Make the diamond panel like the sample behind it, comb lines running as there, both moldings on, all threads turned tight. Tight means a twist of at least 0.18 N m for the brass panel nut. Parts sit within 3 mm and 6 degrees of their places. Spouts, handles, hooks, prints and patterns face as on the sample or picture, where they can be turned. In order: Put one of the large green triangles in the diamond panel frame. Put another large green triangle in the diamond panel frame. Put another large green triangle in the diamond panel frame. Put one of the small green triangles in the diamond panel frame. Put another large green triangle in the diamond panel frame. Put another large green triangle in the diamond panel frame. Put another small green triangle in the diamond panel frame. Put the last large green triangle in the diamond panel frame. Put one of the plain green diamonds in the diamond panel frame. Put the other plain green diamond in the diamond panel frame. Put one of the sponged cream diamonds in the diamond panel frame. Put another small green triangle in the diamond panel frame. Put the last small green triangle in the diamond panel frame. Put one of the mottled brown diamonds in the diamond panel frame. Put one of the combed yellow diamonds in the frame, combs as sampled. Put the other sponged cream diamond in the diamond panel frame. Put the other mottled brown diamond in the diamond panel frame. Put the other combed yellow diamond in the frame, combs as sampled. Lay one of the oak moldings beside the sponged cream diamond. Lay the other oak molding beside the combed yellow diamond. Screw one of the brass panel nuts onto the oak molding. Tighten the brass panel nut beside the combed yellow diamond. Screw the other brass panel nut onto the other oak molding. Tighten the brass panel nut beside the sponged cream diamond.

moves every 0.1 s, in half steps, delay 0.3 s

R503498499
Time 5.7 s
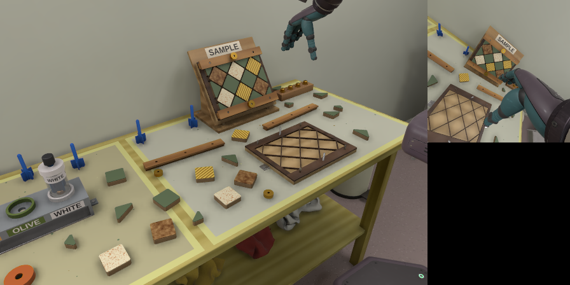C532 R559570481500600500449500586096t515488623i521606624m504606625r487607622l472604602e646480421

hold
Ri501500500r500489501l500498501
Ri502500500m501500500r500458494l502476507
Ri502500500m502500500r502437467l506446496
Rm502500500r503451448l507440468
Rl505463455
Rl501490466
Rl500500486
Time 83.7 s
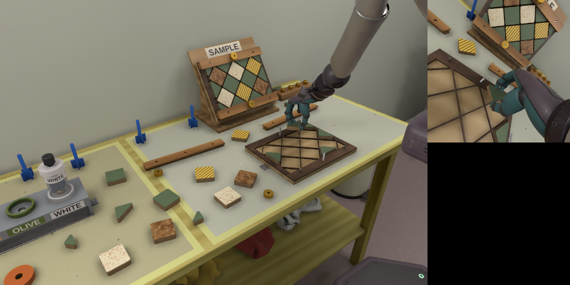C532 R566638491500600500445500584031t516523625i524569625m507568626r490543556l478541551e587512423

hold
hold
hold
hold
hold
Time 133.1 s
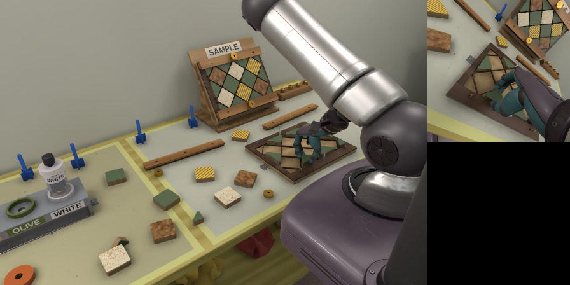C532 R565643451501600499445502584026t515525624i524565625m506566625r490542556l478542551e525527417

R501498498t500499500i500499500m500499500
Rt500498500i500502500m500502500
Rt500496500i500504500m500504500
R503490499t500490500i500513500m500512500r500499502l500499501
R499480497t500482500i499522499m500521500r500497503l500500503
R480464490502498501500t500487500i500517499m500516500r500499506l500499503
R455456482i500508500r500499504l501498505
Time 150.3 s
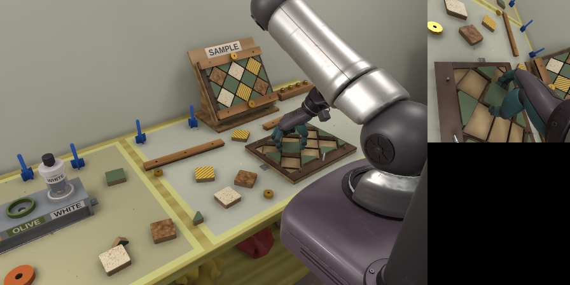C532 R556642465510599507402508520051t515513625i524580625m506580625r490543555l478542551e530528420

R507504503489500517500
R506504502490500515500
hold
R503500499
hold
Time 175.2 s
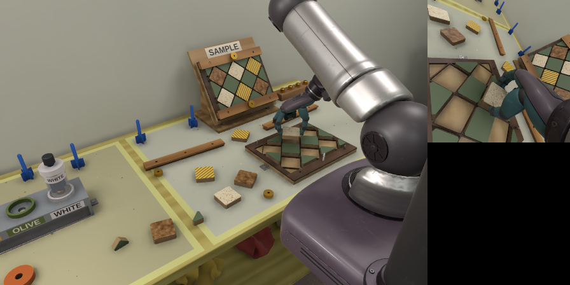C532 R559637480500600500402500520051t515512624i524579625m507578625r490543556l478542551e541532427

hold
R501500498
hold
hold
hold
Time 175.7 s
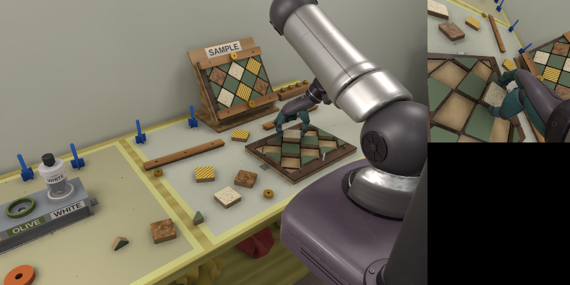C532 R560639480500600500402500520051t515513624i524579625m506579626r490543556l478542551e541533428

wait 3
R499500497
hold
hold
R500500496
R498502495500498500500
R498506495
R499508497e494514504
R501508498
R501506498
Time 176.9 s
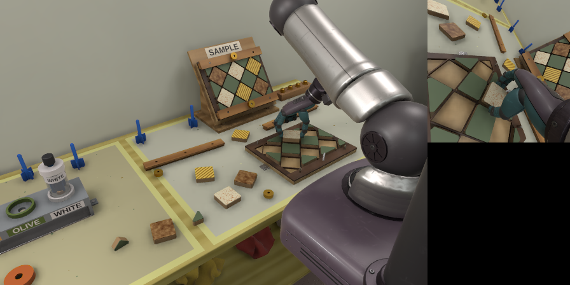C532 R559640480500600500402500519051t515513624i524579625m506579626r490543556l478542551e541533428

R501504498
hold
hold
R501502498t500506500i500497500m500497500
R501500498t499500500i500501500m500500501
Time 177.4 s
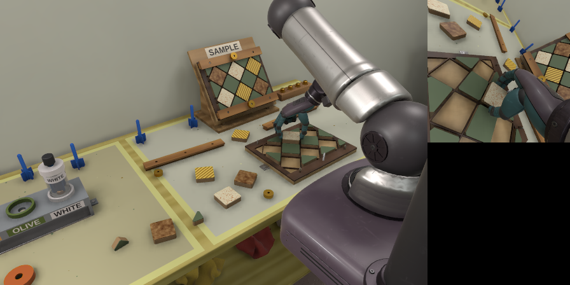C532 R559640480500600501402499519051t515513624i524579625m506578626r490543556l478542551e540535428

Rt500498500i500502500m500502500
Rt500497500i500505500m500505500
R501492498t500497500m500505500
R498482495500502500500i500503500
R481470482500504500500t500499500m500504500
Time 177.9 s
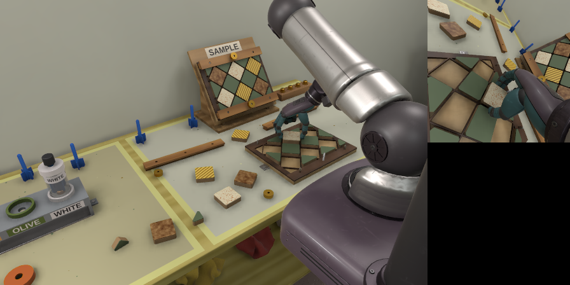C532 R559640480500600500402500519057t515509624i524582625m506580625r490543556l478542551e540534428

R458464464500508500500r500499502l500500503
R429470441500510500500t500501500r500498506l501498505
R408478424500514500500r500498505l501497506
R394488410500516500500m500499500r500497504l500499503
R387492405500516500500r500498503l500500502
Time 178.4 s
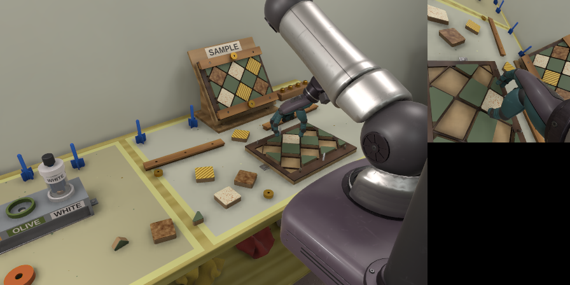C532 R551635474500600501403499524062t515508624i524584625m506585626r490541560l478541555e535528423

R386496403500518500500r500499503l500500502
R386498403498518499500e437454404
R386500403498518499500e444460402
R386500403500518500500r500501501l501500501e450462400
R387498405500518500500r500501501e458462399
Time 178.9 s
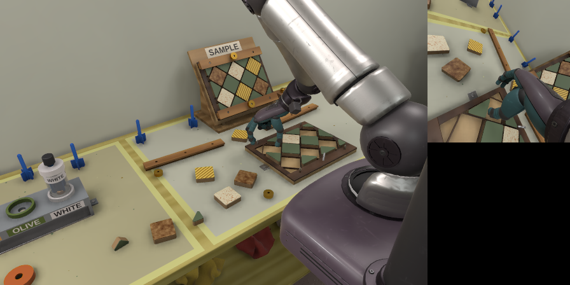C532 R530634457500600501406500535061t515508624i524584625m506584626r490539564l478540558e522516405

R388498403500518500500r500501501e464466397
R388498403500518500500l500499500e469472395
R386498403500518500500e473476395
R388498403499518502500e476482393
R388500403499518502500
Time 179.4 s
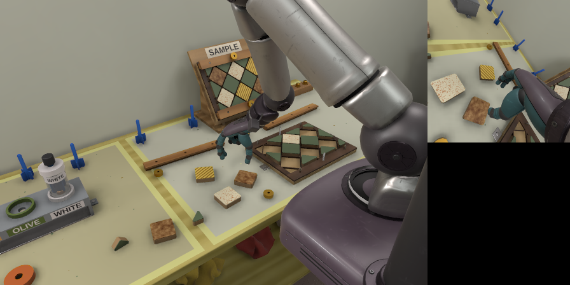C532 R503634435500600500412500548061t515508624i524584625m506584626r490540566l479539559e512508384

R387500405500518500500
R387498405500518500500
R385498405500518500500
R388498403500518500500e484512390
R386500403500518500500e484520390
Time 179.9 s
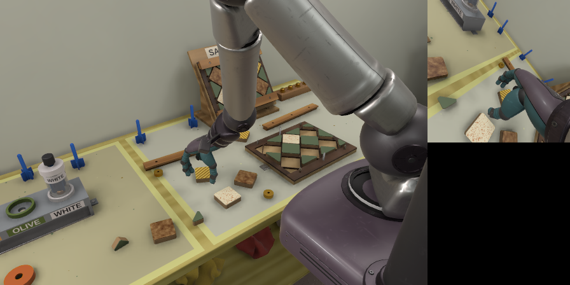C532 R480634417500600500419500558061t515508624i524584625m506584626r490540566l479539559e508505362

R388498403502518501500
R387500405501518503500
R389500406499516502500
R396506411500516500500
R405512419500514500500
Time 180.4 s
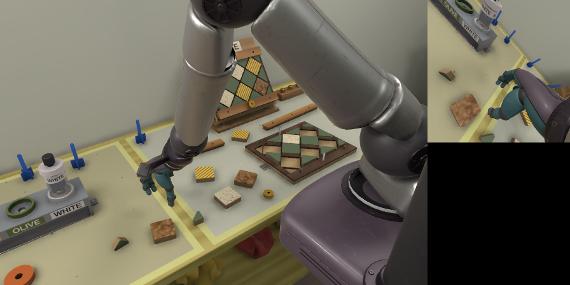C532 R456634398500600500427500569061t515508624i524584625m506584626r490540566l479539559e505509340

R425522434500512500500
R444528452
R468528472500506500500
R486524488
R497516497
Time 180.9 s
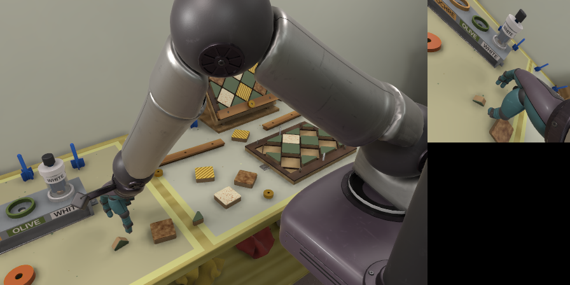C532 R436637382500600500434500575061t515508624i524584625m506584626r490540566l479539559e501518327

hold
hold
hold
hold
hold
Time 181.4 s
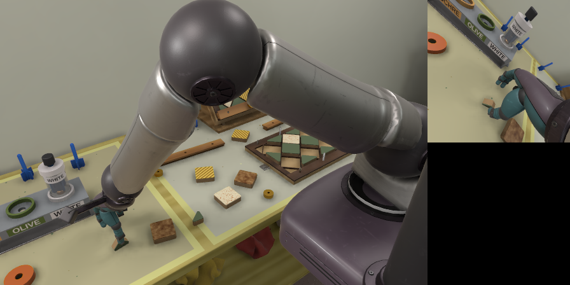C532 R434641381500600500435500576061t515508624i524584625m506584626r490540566l479539559e499522326

hold
hold
hold
hold
R504496501
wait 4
R505506504
R506514507
R506520507
R505522504
R502522501
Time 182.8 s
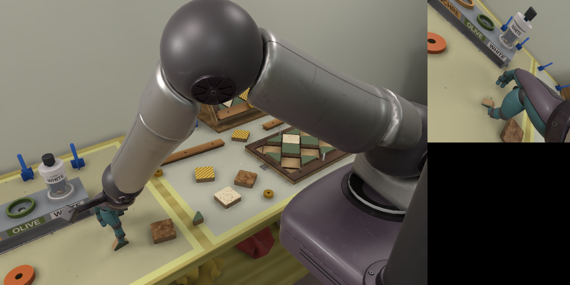C532 R435642381501600500435500576061t515508624i524584625m506584626r490540566l479539559e499522326

R501518503
R499512504
hold
R498498506
R498492506
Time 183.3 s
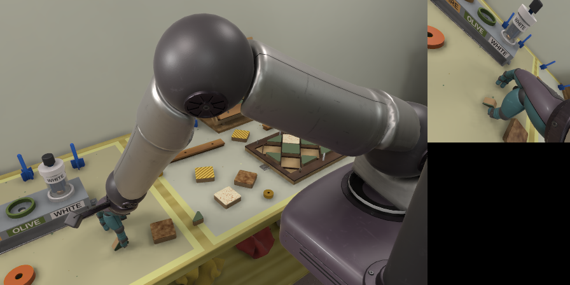C532 R435646382500600500435500576061t515508624i524584625m506584626r490540566l479539559e497526326

R497488507
R495486507
R494486509
R494488509
R494488510
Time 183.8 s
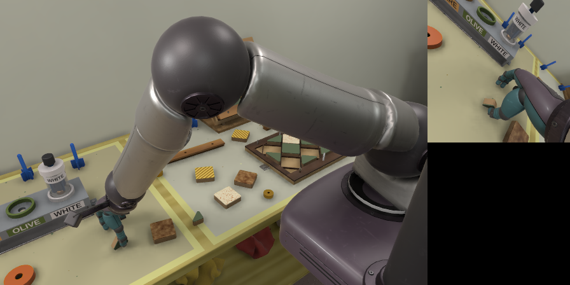C532 R434645383500600500435500576061t515508624i524584625m506584626r490540566l479539559e497525327

R491490512
R491492512
R491494512
R491494512
R491496512
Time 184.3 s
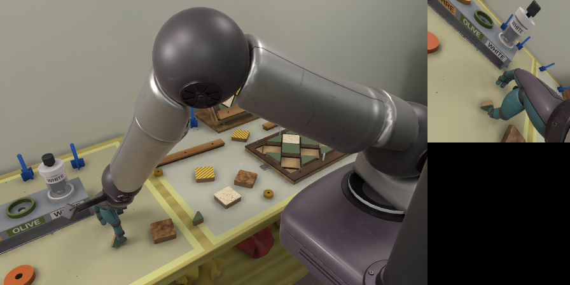C532 R432643385501600500435500576061t515508624i524584625m506584626r490540566l479539559e496524330

R494494510
R497494507
R498490506
R499488502
R503488497
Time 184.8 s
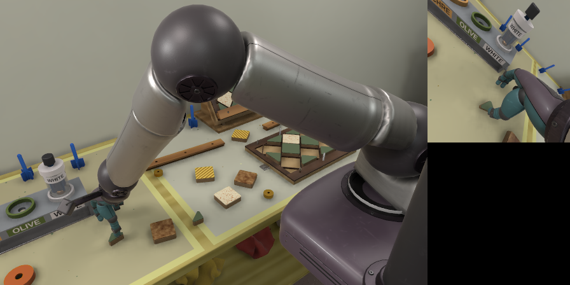C532 R430643388501600500435500576061t515508624i524584625m506584626r490540566l479539559e496524333

R511490489
R518494481
R525498475
R526498474
R524498477
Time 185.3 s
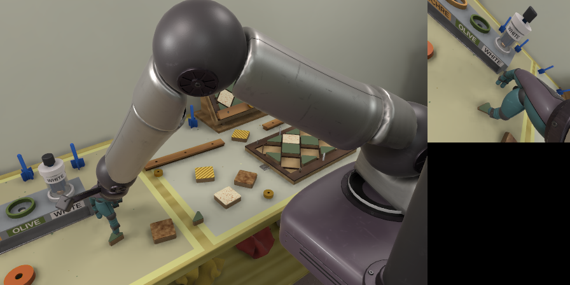C532 R430641387500600500435500576061t515508624i524584625m506584626r490540566l479539559e497522332

R518498481
R513498488
hold
R503498497
hold
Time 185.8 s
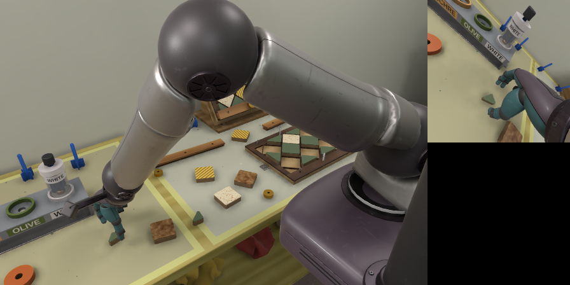C532 R434641383500600500435500576061t515508624i524584625m506584626r490540566l479539559e499522327

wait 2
R501504498501496503500t500512500i500488500m500488500
R500510496501494503500
R500520496502492501500t500511500i500488500m500488500
R500526496500490500500t500503500i500495500
R500526496t500503500
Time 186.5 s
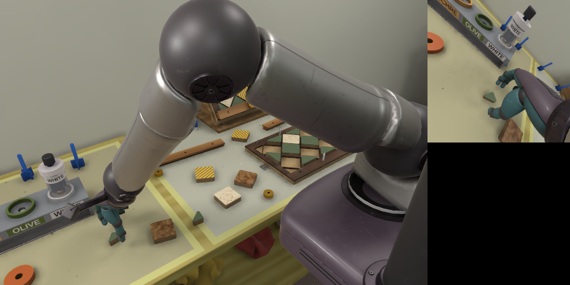C532 R435641382500600500435500576048t515514625i524578625m506578626r490540566l479539559e499522326

R501520498t500500499
Rt500504499i500497500m500498499
Rt500502500i500499500m500500499
R503500499t500504500i500498500m500498499
Rt500501500i500501500m500501500
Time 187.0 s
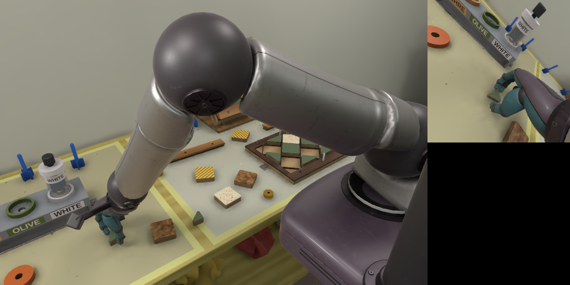C532 R434646381500600500431500572032t515522624i524569625m506569626r490540566l479539559e497526326

hold
hold
Rt500504500i500495500m500496500
R502500501
Ri500495500m500496500
Rt500503501i500495500m500496501
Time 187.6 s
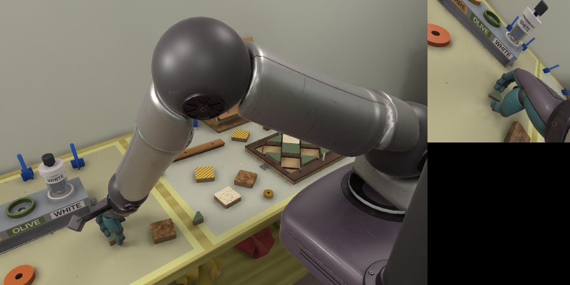C532 R434647381500600500431500572028t515525624i524568625m506568625r490540566l479539559e497526326

Ri500495500m500496501
Rt500504500i500494500m500495500
Ri500498500m500494500
Rt500501499i500500499m500494499
Rt500504499i499496499m500499499
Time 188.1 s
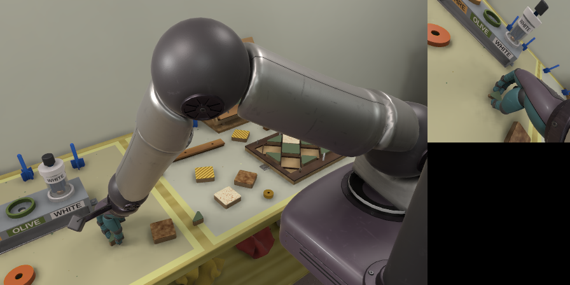C532 R434647381500600500431500572016t515530625i524560626m506561626r490540566l479539559e496526326

Rt500509498i499494499m500498498r500500499l500501499
Rt501511497i499494499r500500497l501500497
Rm500496498l501500497
R503492499r500500497l501500497
R504484500500498500500i499494498r500500497l500500498
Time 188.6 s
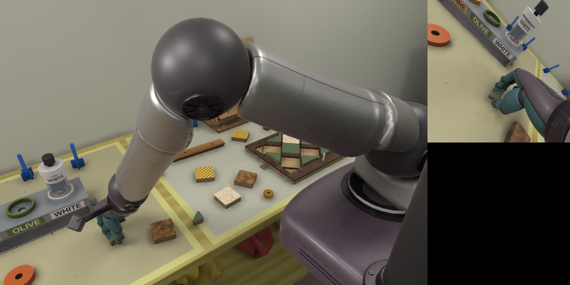C532 R434647381500600500431500572014t515530624i524559626m506560625r490540564l479539558e496526326

R509466506500496500500t501510498l500500498
R519448516500494500500r499500497l500500498
R540438535500490500500l500501498
R567442559500486500500r500501497l500501498
R590456581500484500500t502511497r500501498l500501498
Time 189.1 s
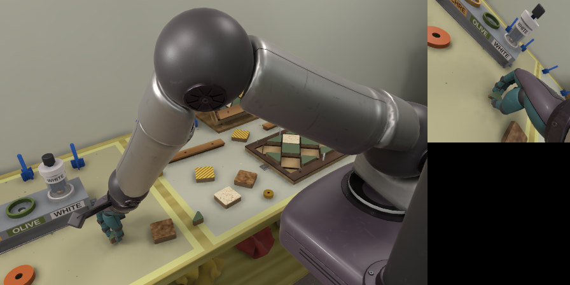C532 R435642382500600500430500571014t515531624i524559626m506560625r490540560l479539554e498522328

R603472593500484500500m500495498e525446588
R610486598500482500500i498494498r500501499l500501499e519460592
R611494600500482500500l500501499
R613496601500480500500t501512497i498493498r500501499
R611498600500480500500r499501499
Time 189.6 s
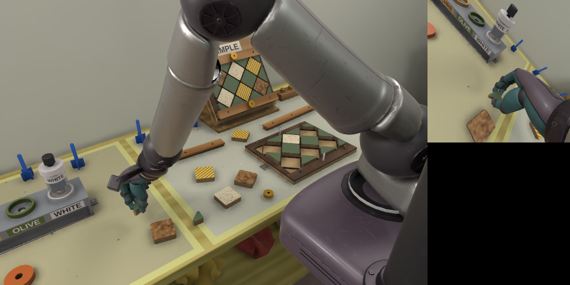C532 R452634398500600501422499563013t515531625i524559626m506559625r490541557l478541552e504509344

R611498598500480500500r499502499e523488608
R611498598500482500500e523496604
R611498598498482499500e526502603
R613498601498482499500
R613500601498482499500
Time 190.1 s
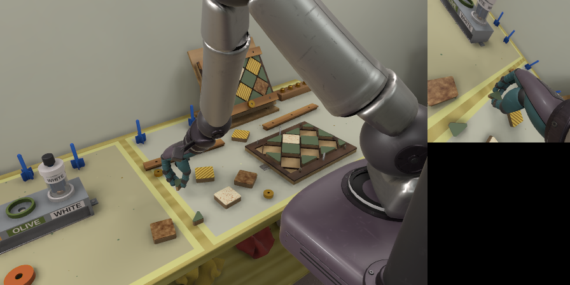C532 R475634419500600501414499551013t515531625i524559626m506559625r490543556l478542551e509505366

R613500601500482500500e527520599
R611500598500482500500e527526595
R611498600500480500500e529532594
R613500601500480500500e534536593
R613500601500482500500e536540592
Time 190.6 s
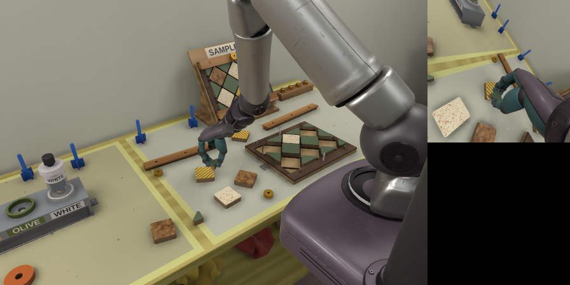C532 R498634440500600500408500539013t515531625i524559626m506559625r490543556l478542551e515507387

R608502595500482500500e539544591
R602506590500484500500e539546585
R589512579500486500500e539548576
R574518564500488500500e534548565
R553522545
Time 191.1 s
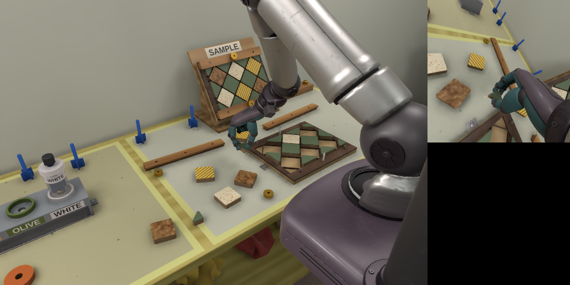C532 R521634461500600500404500526013t515531625i524559626m506559625r490543556l478542551e523516406

R532524528502494501500
R516524513
R505520504
R502516501
hold
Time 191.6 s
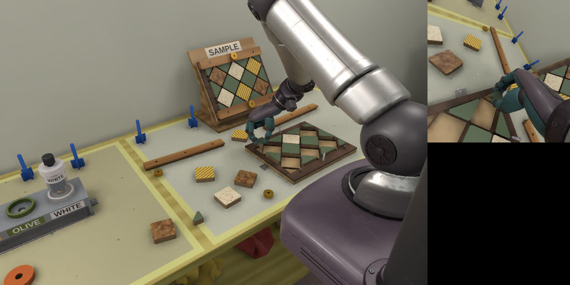C532 R532639470500600500402500520013t515531625i524559626m506559625r490543556l478542551e528524417

hold
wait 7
R501498498
hold
hold
R497500497496502488500
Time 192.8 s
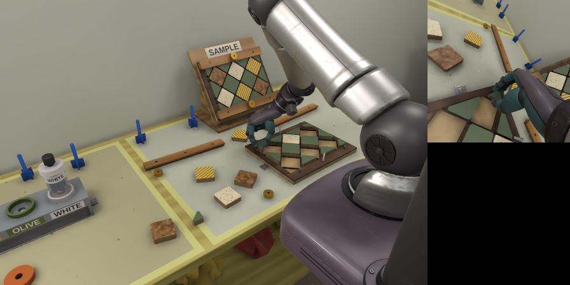C532 R532641470500600501402500520013t515531625i524559626m506559625r490543556l478542551e528525418

R493502495494502476500
R489504496494502467500
R490506498494500467500
R493506501496500477500t502512496i499492497
R497506501
R497504501
R496504500
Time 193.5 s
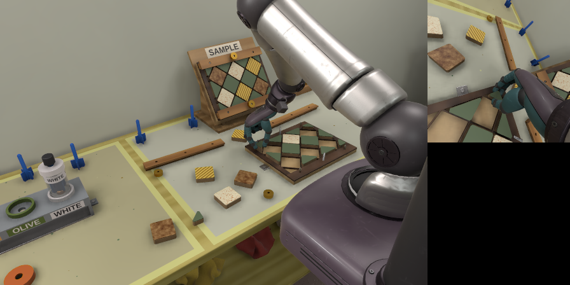C532 R531642470517599496404517521013t515531625i524559626m506559625r490543556l478542551e520526412

R498504499502500505500
R500504500504500512500
R507504499505500526500i499496499m500497499
R512504498506500535500
R512504498506500528500
